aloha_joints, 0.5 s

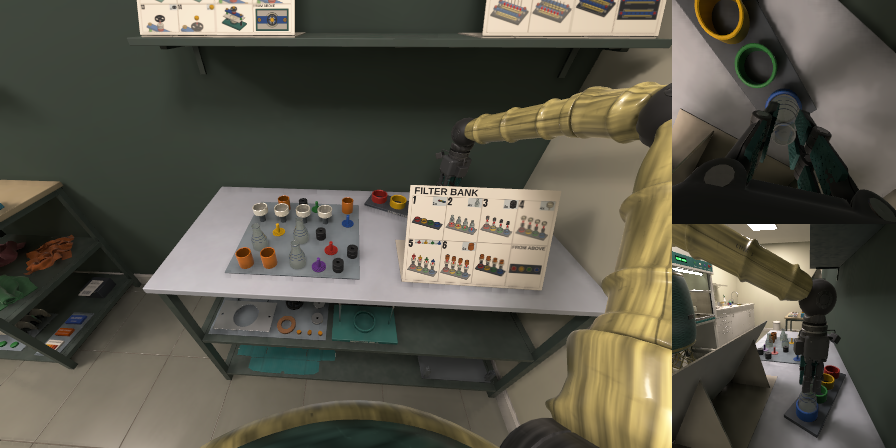R joints 130 47 20 75 -51 -65 2, 817 -603 127, 0 0 -100, 0 -100 0, 24. Torso joints 636. Base. Head -13 40. Camera 133 -20 644, 75 -17 -64, -22 -98 0
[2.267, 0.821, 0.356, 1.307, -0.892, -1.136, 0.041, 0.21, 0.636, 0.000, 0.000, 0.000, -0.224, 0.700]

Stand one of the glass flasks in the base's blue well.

[2.250, 0.819, 0.353, 1.308, -0.891, -1.116, 0.041, 0.16, 0.636, 0.000, 0.000, 0.000, -0.223, 0.700]
